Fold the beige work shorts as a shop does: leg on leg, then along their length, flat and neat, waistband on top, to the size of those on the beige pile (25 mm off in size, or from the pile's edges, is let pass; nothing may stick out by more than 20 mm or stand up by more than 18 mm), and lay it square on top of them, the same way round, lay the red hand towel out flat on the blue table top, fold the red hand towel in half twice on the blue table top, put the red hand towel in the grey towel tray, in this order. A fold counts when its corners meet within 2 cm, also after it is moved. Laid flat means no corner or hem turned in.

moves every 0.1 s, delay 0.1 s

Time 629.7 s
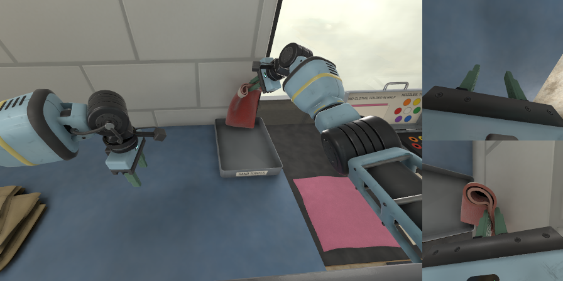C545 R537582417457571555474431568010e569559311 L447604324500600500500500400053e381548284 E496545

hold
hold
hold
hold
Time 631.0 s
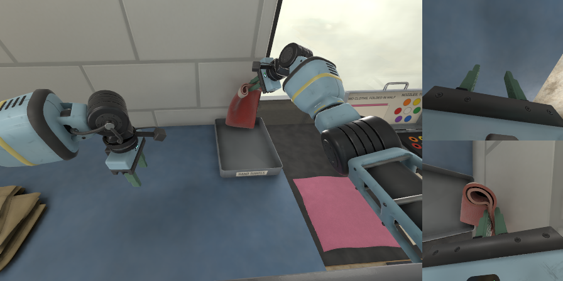C545 R537582417457571555474431568010e569559311 L447604324500600500500500400053e381548284 E496545

R501501502502493500500
R500501501502492501500
R500502500502492501500
R500503499502492500500
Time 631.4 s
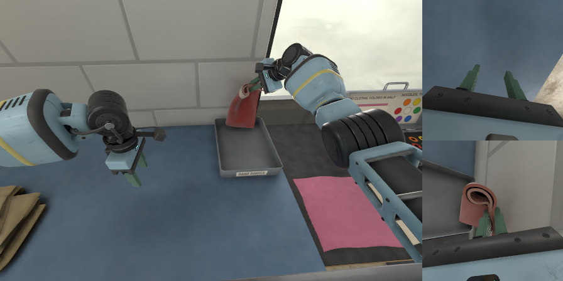C545 R538582418451570553469430564010e567554312 L447604324500600500500500400053e381548284 E496545

R500505498502495500500
R500506497
R501509495
R500509493
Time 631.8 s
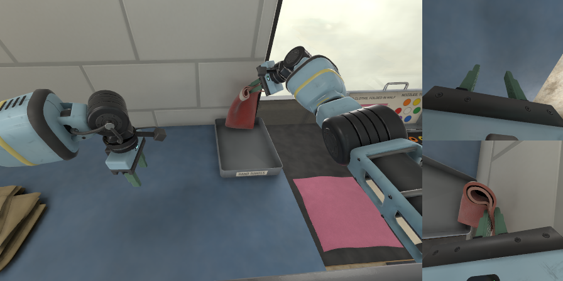C545 R538585417447568551465428560010e567554312 L447604324500600500500500400053e381548284 E496545

R499511491
R500512490500500500500
R501512489500502500500
R500513488499504500500
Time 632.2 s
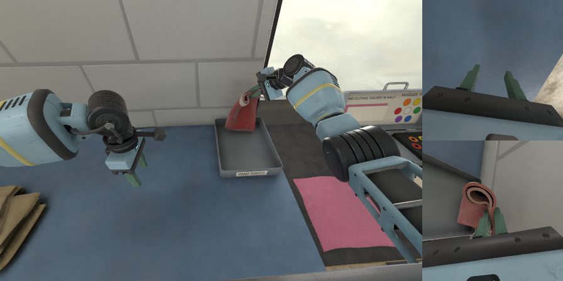C545 R538590413448568551465429561010e573568308 L447604324500600500500500400053e381548284 E496545

R500513487499505499500
R500513486499505499500e513522490
R501513486498505499500
R501513485498505499500
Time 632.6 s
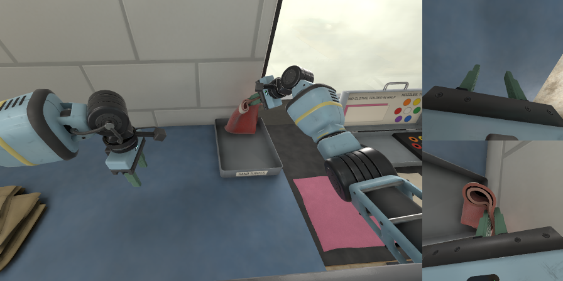C545 R538596407453570553469430565010e578578304 L447604324500600500500500400053e381548284 E496545

R501514485498505500500
R500514485498505500500
R500513486498505501500
R501513486498506501500
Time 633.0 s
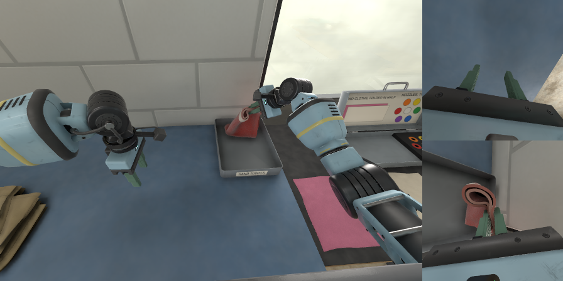C545 R538601400457572554474432569010e581586299 L447604324500600500500500400053e381548284 E496545

R502513486498506501500
R501512486498505501500
R501512486497505501500
R500512487497505501500
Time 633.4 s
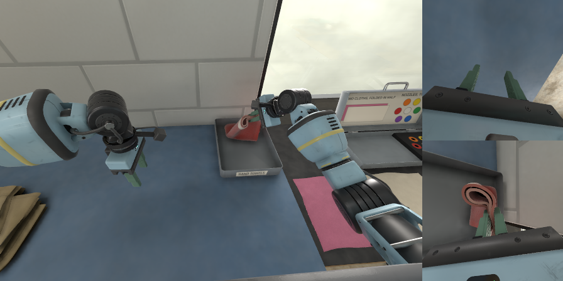C545 R538607394460573556480434573010e583592294 L447604324500600500500500400053e381548284 E496545

R501510488498504501500
R501509489498504501500
R501506493
hold
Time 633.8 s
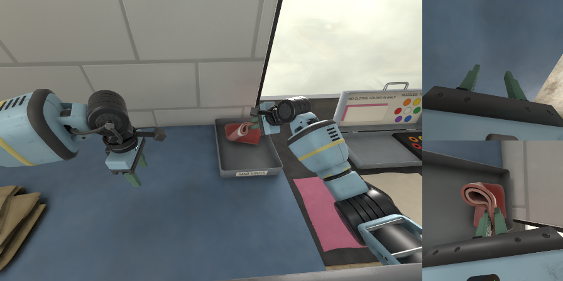C545 R539611390463574556485436575010e585596290 L447604324500600500500500400053e381548284 E496545

R499500500
hold
hold
hold
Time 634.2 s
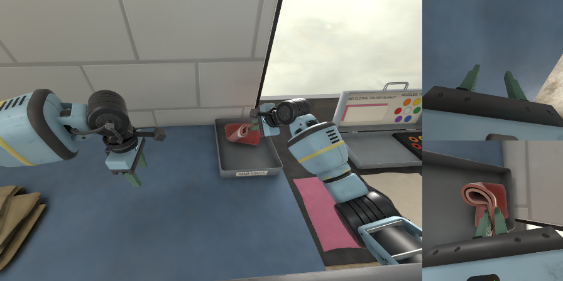C545 R538611389463574556485436576010e585596290 L447604324500600500500500400053e381548284 E496545

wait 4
R501503496500502501500
R501506493501503502500
R501509491501504502500
R501509490501504502500
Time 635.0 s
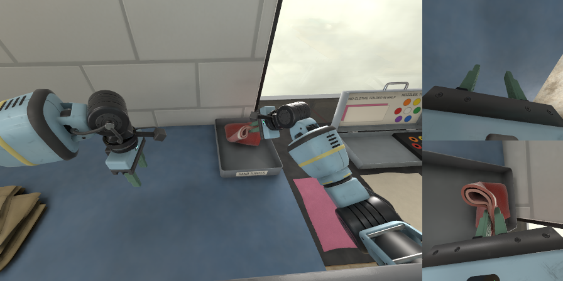C545 R539613387463573557488435575010e585598288 L447604324500600500500500400053e381548284 E496545

R501510489501505502500
R501511488501505502500e507510486
R501512487501505502500
R502513488501505502500
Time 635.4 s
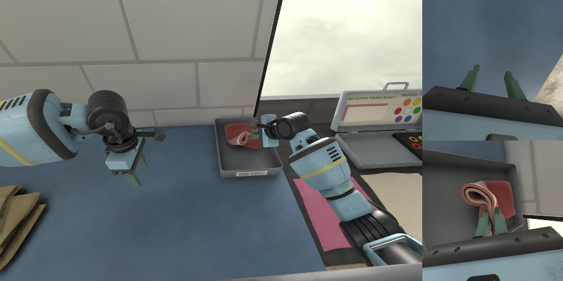C545 R539618382465572561494434575010e587602283 L447604324500600500500500400053e381548284 E496545

R501513488501505502500
R501512489501504501500
R501512489501503501500
R501513490501503501500
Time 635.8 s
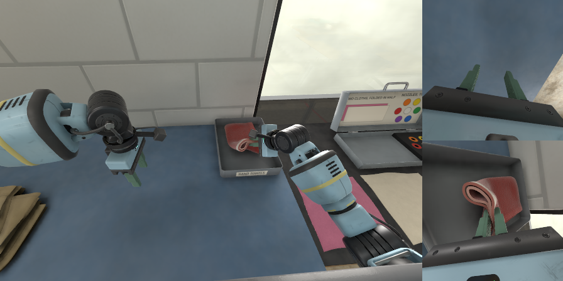C545 R539624377468570564500433574010e589608275 L447604324500600500500500400053e381548284 E496545

R501512491501504501500
R501510492501503501500
R501509493501503501500
R501508494
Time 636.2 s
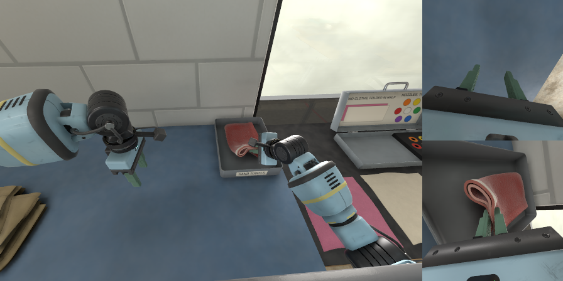C545 R540628374470569566503432573010e589611271 L447604324500600500500500400053e381548284 E496545

R500505497
hold
hold
R500500500501501500500
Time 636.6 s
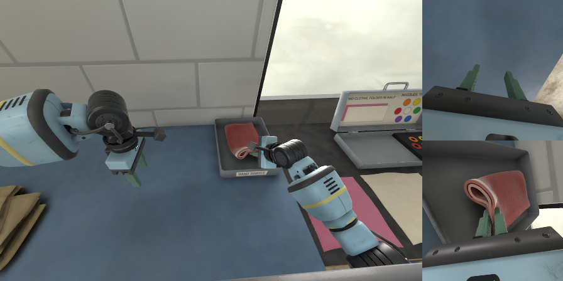C545 R540630373470568567504431573010e589612268 L447604324500600500500500400053e381548284 E496545

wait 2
R500499500
hold
R500500500499500501500
R500501499497500500500
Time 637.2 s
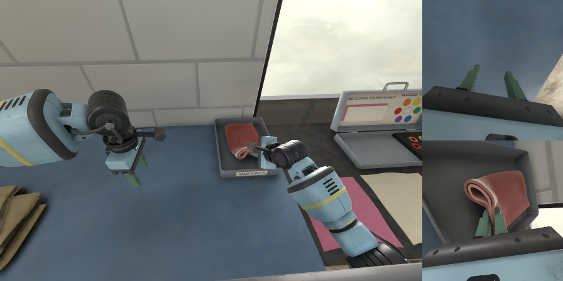C545 R540630373471568567505431572010e589612268 L447604324500600500500500400053e381548284 E496545

R501502498495499498500
R501503497492499498500
R501505497491499497500
R500506498490499497500
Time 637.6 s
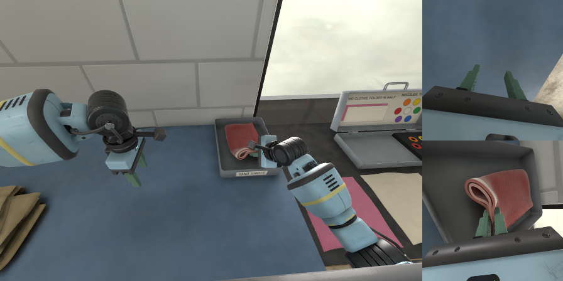C545 R540631372471573562502436577010e589611270 L447604324500600500500500400053e381548284 E496545

R500507497490498497500
R500506498491498497500
R500507498492499497500
R500506499493499497500
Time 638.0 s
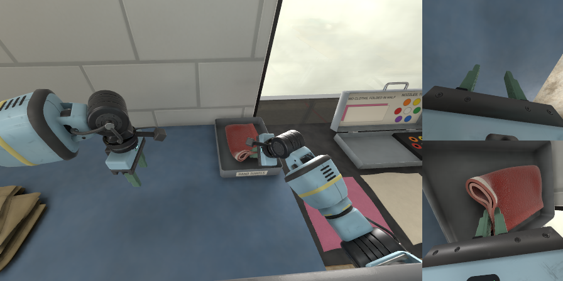C545 R540633371473582551497446584010e587608275 L447604324500600500500500400053e381548284 E496545

R500506498494499497500
R500504499496499498500
hold
hold
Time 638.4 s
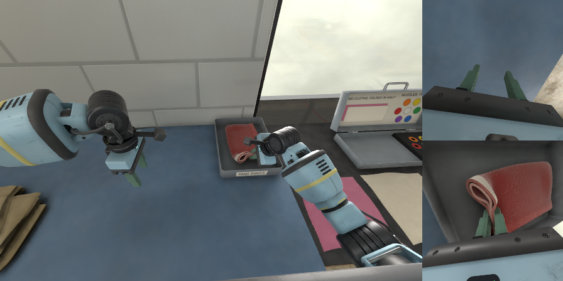C545 R540636371476586544494453588010e586607278 L447604324500600500500500400053e381548284 E496545

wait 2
R500500500499500500510
hold
R499499501498500500500
R499498501498499500505
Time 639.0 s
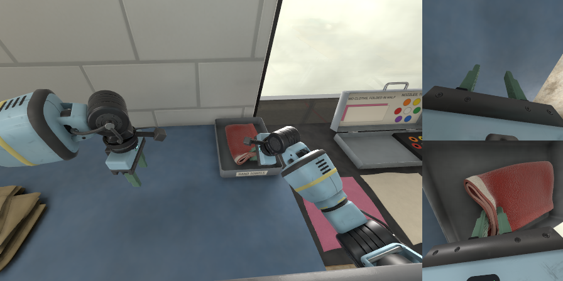C545 R540636370476587544494454588020e585607278 L447604324500600500500500400053e381548284 E496545

R500499500498499500500
R501500499498500500506
R501499500498500500500
R500499499497500500507
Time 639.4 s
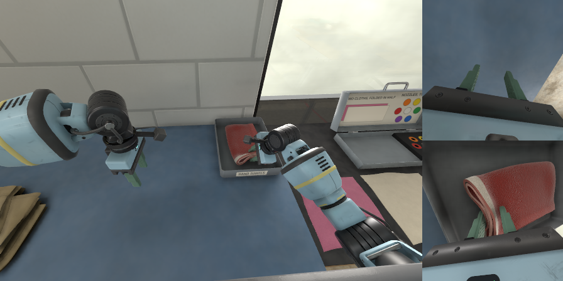C545 R540635370476588541493457590031e585606280 L447604324500600500500500400053e381548284 E496545

R500500498497500500500
R500501498496500500507
R500501498496500499500
R500501497496500499506
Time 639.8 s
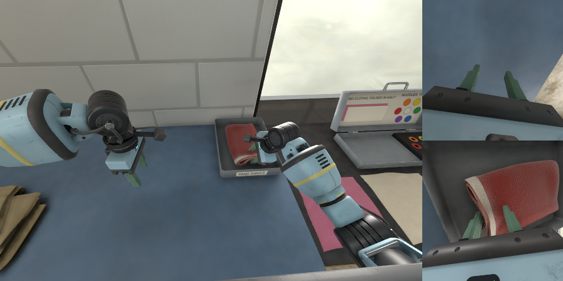C545 R540635370476590536493461592045e584605282 L447604324500600500500500400053e381548284 E496545

R500502496496500500500
R501502496496500500505
R501499497497500500500
R500497497498500500504e504497502
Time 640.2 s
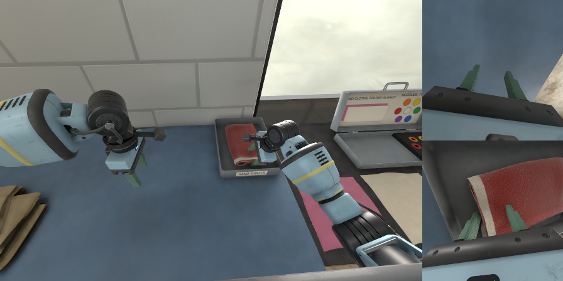C545 R540636368476592531493467594056e584604282 L447604324500600500500500400053e381548284 E496545

R500493497
R501490497500500500504
R500488498
R500488499501500500505
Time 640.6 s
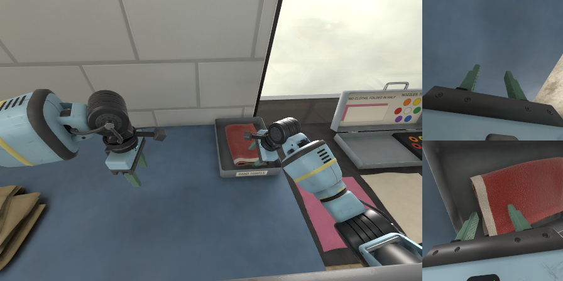C545 R541633367476592530493467594064e585603283 L447604324500600500500500400053e381548284 E496545

R500486500
R501485500502500500504
R501485500
R501484500501500500504
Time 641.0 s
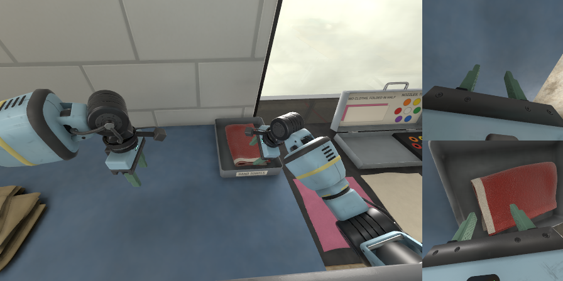C545 R541627367476592532493466594073e586602283 L447604324500600500500500400053e381548284 E496545

R501483501502500500500
R501483501502500500503
R501483501
R501484501501500500500
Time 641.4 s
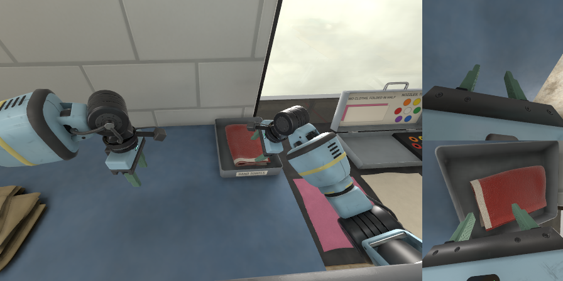C545 R541619367476591534493463593080e587600285 L447604324500600500500500400053e381548284 E496545

R501490501
hold
hold
hold
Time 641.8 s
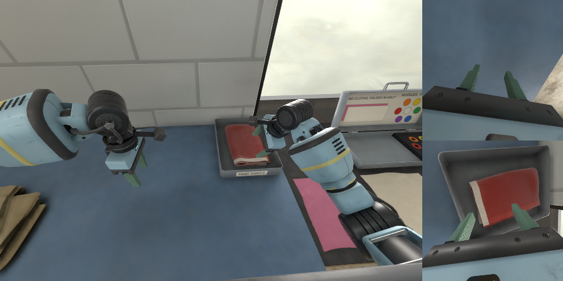C545 R541616367476591535493463592080e587599286 L447604324500600500500500400053e381548284 E496545

R500501499500497499500
R501502499501494497500
R503502499501493496500
R503502498501491496500
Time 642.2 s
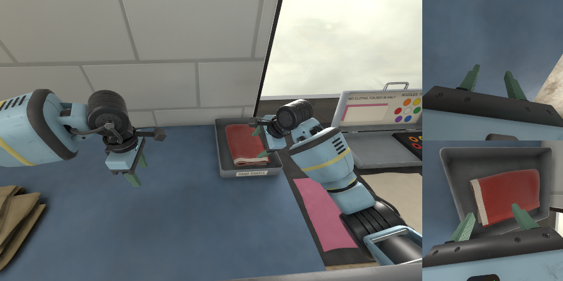C545 R542616367477591534485462591080e588599286 L447604324500600500500500400053e381548284 E496545

R503503498501490495500
R503504498502489494497
R504504498502488494497
R504504498502487494500
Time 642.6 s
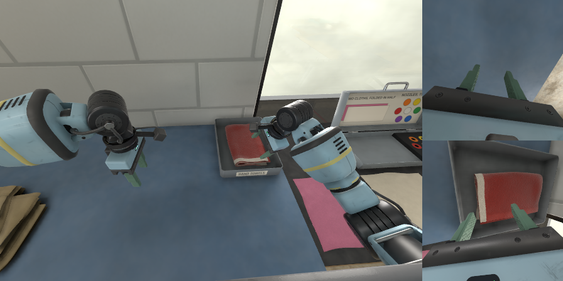C545 R543618366479592533467462587077e590598286 L447604324500600500500500400053e381548284 E496545

R504503498502486494500
R504504498502486493500
R504504498502485492500
R505504498502485492500
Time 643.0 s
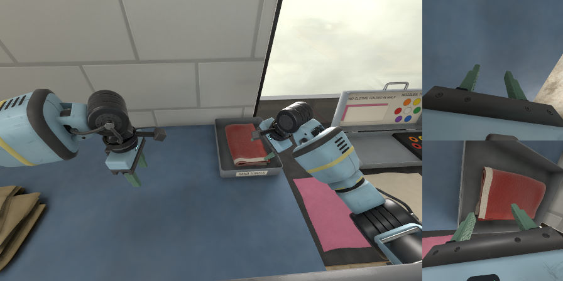C545 R545620365482593532446464576077e593596286 L447604324500600500500500400053e381548284 E496545

R505504498502485493500
R505504498502484493497
R505504497502484492500e509493501
R505504498502484492500
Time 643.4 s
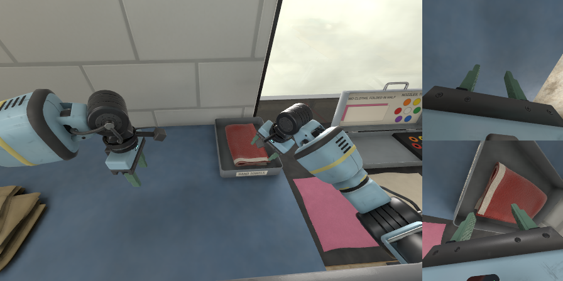C545 R547621364486594531426469560077e596594286 L447604324500600500500500400053e381548284 E496545

R504504498502484492500
R505504498502484492500
R505504498502484492500
R505504498502485493500
